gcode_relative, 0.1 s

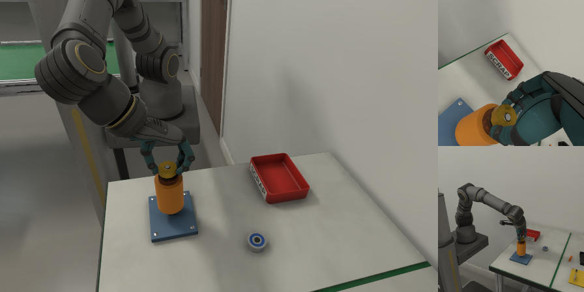R 89 -426 137, 0 -1 -100, 99 14 -1, 26, tips 14 19 104, 19 58 106, 3 58 105. Camera 116 -794 467, 14 78 -61, 99 -14 4

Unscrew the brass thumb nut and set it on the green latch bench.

G91 G1 X-0.3 Y0.0 Z-0.9 A0.1 B0.2 C6.4 S11.7
